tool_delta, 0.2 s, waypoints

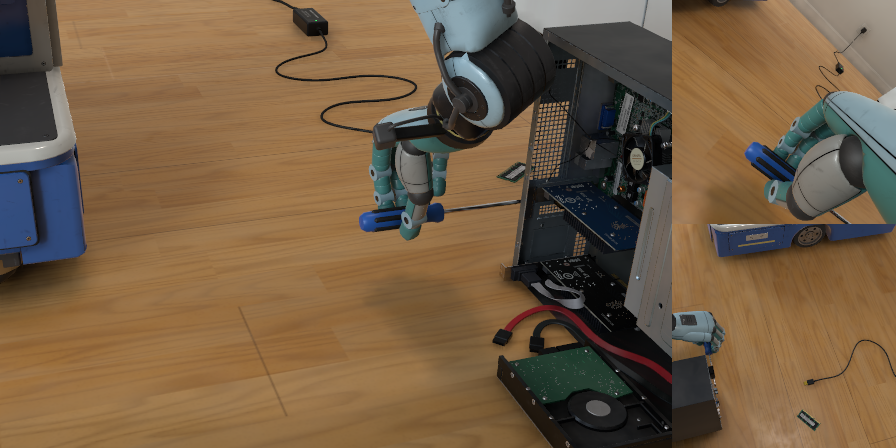R 85 479 914, 1 99 14, -38 -13 92, 19, tips 18 38 148, 26 75 149, 4 74 149, -14 71 144, -33 71 130. Camera 573, 1 47 88, 100 -3 0

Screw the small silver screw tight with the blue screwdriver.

R499500498508501499484t500513496i500493498m500495498r499499500l500501500
